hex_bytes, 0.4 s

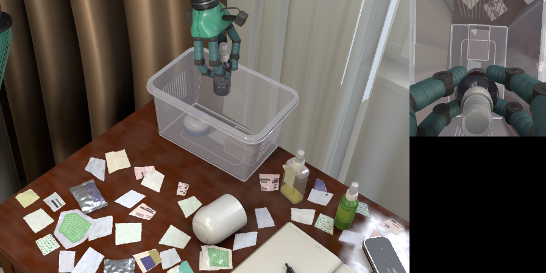R 76 796 1039, 28 95 -17, -53 0 -85, 17, tips 19 -17 146, 18 16 147, -18 18 146, -18 -19 146. Camera 1014, 3 69 72, 100 -5 0

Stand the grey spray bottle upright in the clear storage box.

6E1805BAC8037B9802FAF800800800800800800800800800800800800
